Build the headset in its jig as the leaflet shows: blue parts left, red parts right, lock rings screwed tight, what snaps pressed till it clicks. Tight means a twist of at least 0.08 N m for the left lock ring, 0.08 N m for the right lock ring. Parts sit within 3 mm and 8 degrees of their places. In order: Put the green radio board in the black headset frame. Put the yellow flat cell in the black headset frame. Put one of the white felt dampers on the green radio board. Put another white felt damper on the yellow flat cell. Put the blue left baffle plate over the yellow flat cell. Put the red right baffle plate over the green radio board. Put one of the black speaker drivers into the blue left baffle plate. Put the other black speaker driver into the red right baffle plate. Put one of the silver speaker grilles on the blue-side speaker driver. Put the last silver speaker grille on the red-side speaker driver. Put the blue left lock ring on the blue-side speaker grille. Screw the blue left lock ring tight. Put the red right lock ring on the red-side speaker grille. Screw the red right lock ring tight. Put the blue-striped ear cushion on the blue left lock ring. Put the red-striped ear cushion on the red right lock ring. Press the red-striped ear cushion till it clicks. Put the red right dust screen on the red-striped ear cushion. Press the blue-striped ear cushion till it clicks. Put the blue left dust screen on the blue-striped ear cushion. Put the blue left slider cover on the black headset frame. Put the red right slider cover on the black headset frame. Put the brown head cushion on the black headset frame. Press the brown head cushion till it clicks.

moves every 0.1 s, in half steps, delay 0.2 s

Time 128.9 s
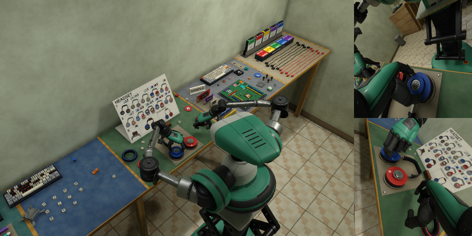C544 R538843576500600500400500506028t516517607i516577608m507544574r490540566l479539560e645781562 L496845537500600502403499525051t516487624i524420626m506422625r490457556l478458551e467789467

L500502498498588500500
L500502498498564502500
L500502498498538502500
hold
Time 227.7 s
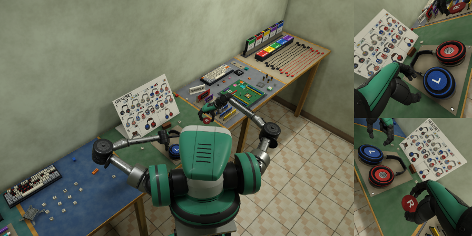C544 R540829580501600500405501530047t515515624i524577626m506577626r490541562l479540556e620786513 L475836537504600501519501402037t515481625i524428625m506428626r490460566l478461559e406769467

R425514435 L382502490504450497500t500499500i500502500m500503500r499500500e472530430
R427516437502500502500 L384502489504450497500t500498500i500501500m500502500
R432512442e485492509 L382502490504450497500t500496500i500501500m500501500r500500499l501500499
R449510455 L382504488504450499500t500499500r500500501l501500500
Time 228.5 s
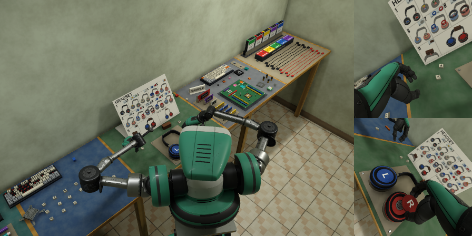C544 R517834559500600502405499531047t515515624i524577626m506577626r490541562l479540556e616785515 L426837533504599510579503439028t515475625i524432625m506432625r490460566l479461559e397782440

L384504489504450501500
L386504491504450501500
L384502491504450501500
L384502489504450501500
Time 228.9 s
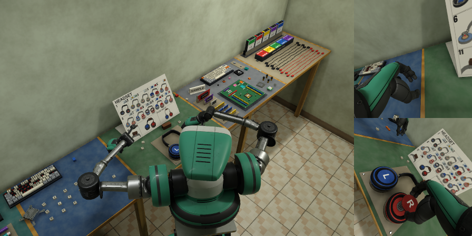C544 R517834559499600502405499531047t515515625i524577626m506577626r490541562l479540556e616785515 L402838531500599514595504470028t515475625i524432625m506431625r490460566l479461559e397785436

L386502489506450501500
L386502489505450503500
L386502491505450503500
L384504491505450503500
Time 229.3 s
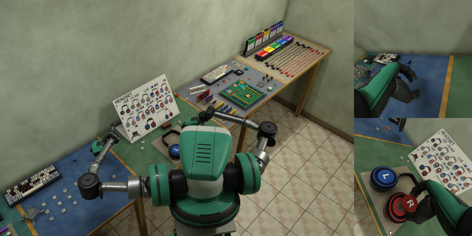C544 R517834559499600502405499531047t515515625i524577626m506577626r490541562l479540556e616785515 L378839528494599516600505506028t515475625i524432625m506431625r490460566l479461559e397785437

L386506491503452504500e502482544
L393512492503454506500e505480556
L401514494503458506500
L426518496503468504500
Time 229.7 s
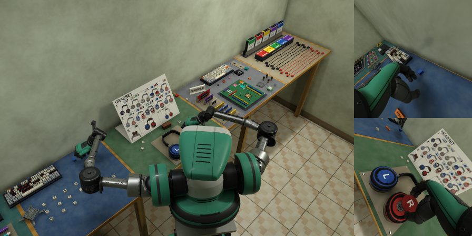C544 R517834559499600502405499531047t515515625i524577626m506577626r490541562l479540556e616785514 L354841526487598515592506540028t515475625i524432625m506431625r490460566l479461559e398782445

L453514499502478502500
L477508498
hold
L500498500500500502500
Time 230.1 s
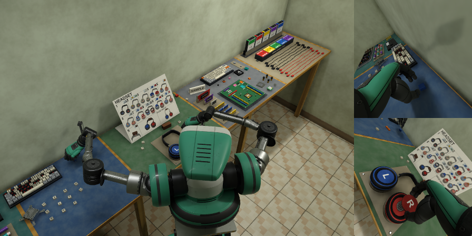C544 R517834559499600502405499531047t515515625i524577626m506577626r490541562l479540556e616785515 L342844525483598514583507555028t515475625i524432625m506431625r490460566l479461559e399781453

hold
hold
R501508496 L497510507
R500518492498500500500 L496520511500498500500
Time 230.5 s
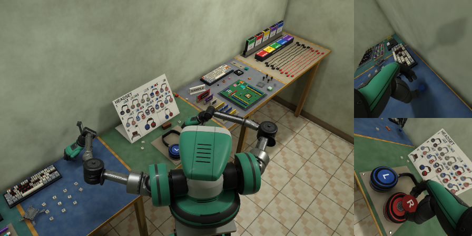C544 R517834559499600502405499531047t515515625i524577626m506577626r490541562l479540556e616785515 L342844525482597514583507555028t515475625i524432625m506431625r490460566l479461559e399781453

R502528487 L494528511
R502532487498498498500t499504499 L496532511500498498500
R500526492498498498500 L497532505
R499518496 L500526502
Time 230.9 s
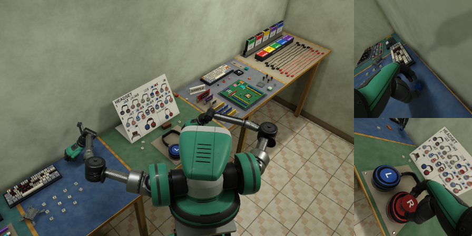C544 R517839557500600501405499531047t515515625i524577626m506577626r490541562l479540556e617787514 L341849527482598513582507556028t515475625i524432625m506431625r490460566l479461559e401782458

L500514498
hold
hold
hold
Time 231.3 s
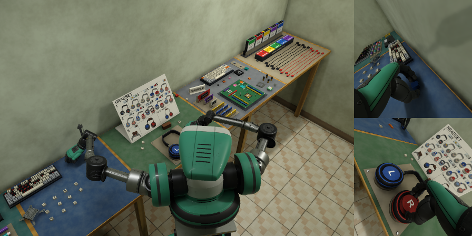C544 R517841557500600500405500530047t514515624i524577626m506577626r490541562l479540556e617788514 L341853528483598513582507556028t515475625i524432625m506431625r490460566l479461559e401783459

hold
Rt500502500i500499500m500499500 L500500500t500494500i500505500m500505500
R500498500t500499500i500499500m500499500 L500502500
Ri500501500m500501500 Lt500494500i500506500m500505500
Rt500498500i500502500m500502500 Lt500495500i500506500m500505500
R500498500t500498500i500503500m500503500 Lt500495500i500506500m500505500
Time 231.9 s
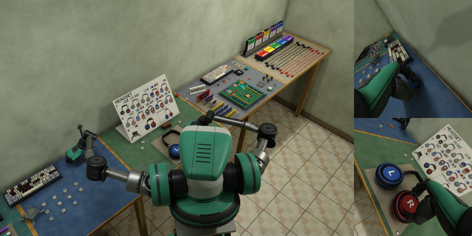C544 R517841557500600500405500530049t514514624i524577626m506577626r490541562l479540556e617788514 L341853528483598513582507556017t515469625i524437626m506436625r490460566l479461559e401783459

Rt500497500i500504500m500503500 Lt500497500i500506500m500505500
Rt500495500i500507500m500507500r500500501l500500501 Lt500496499i499502499m500501499
R500498500r500500502l500500502 Lt501491497i499503498m500502498r500500498l500500499
R503488504t501498500 Lt501489496i499503498m500503498r500500497l500500497
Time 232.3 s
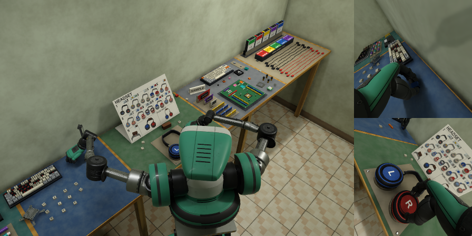C544 R517841557500600500405500530056t514511624i524582626m506582626r490541562l479540557e617788514 L341853528483598513582507556013t515468625i524441626m506439626r490460566l479461559e401783459

R503478507t501499500r500500502l500500502 Li499504499
R504472511r500500502 L500498500i499506498m500505498r500500497
R505472513 L500494500r500500497l501499498
R504482511m500499500 L500482500l501499498
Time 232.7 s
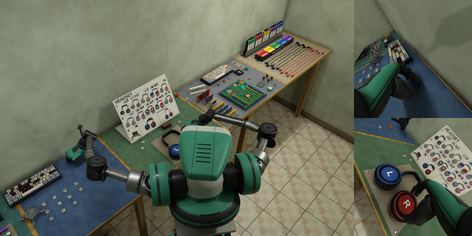C544 R518837558500600500405500530062t515508624i524586626m506586626r490541565l478539559e616787514 L341853528483598513582507556012t515466624i524439626m507439625r490460563l479461557e401783459

Ri500499500 L500470500r500500497l501499498
L506452499i499505499m499504499l500500498
L515440501r500499497l500500498
R500498498 L535446503
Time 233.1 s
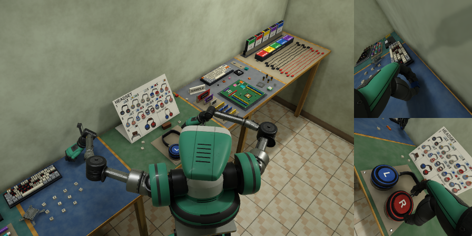C544 R518835560500600500405500530062t515508624i524585626m506585626r490541566l478539559e616787514 L341847528483598513582507556012t515467624i524440625m507439625r490460560l479459554e401782458

L554464506r500499498l500499498
L554484506
L544494506
R500500500 L523500504r499499499
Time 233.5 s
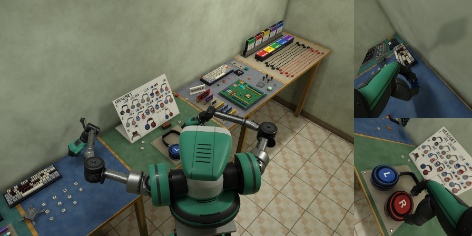C544 R518835559500600500405500530062t515508624i524585626m506585626r490541566l478539559e616787515 L350839529483598514582507556012t515467624i524440626m506439625r490459557l478459552e400780455

L508500500500500500500
hold
Lr500499499
B500499501
B503494507
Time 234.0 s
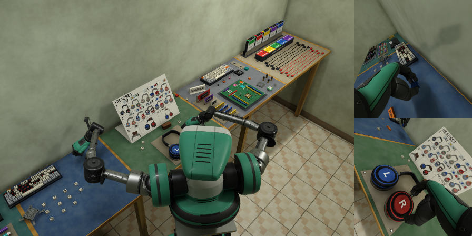C544 R518835560500600500405500530062t515508624i524585626m506585626r490541566l478539559e616787515 L353839529483598513582507556012t515467624i524440626m506439625r490458556l478459551e400780454

B507485519
B514474533
B519464546
B525456557
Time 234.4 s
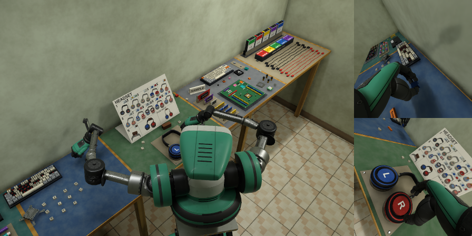C544 R516835562500600500403500526062t515508624i524585626m506585626r490541566l478539559e617787522 L353839523482598513579506561012t515467624i524440626m506439625r490457556l478459551e404780452

B528449566
B532444573
L500500502 B533441577
B534441578
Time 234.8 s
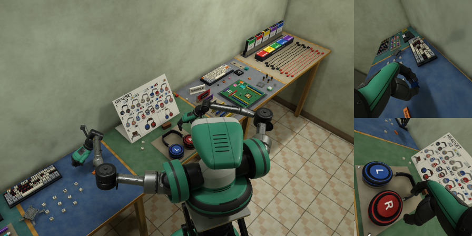C544 R511835572500600500400500508062t515508624i524585626m506585626r490541566l478539559e617787551 L358839505480598509567507574012t515467624i524440626m506439625r490457556l478459551e420780443

B533442576
B532445572
B528450565
B524457556
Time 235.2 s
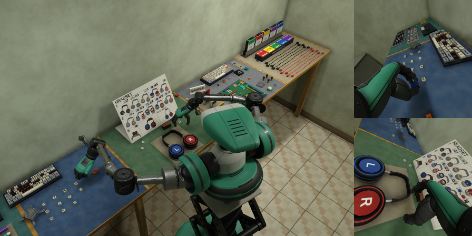C544 R502835584500600500401500486062t515508624i524585626m506585626r490541566l478539559e610787586 L367839484478598505549507587012t515467624i524440626m506439625r490457556l478459551e441780437

B518466545
B513476532
B506487517
hold
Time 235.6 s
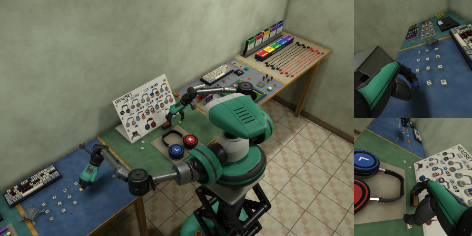C544 R495835590500600500404500473062t515508624i524585626m506585626r490541566l478539559e601787606 L374839473478598501537507593012t515467624i524440626m506439625r490457556l478459551e454780436

hold
hold
hold
hold
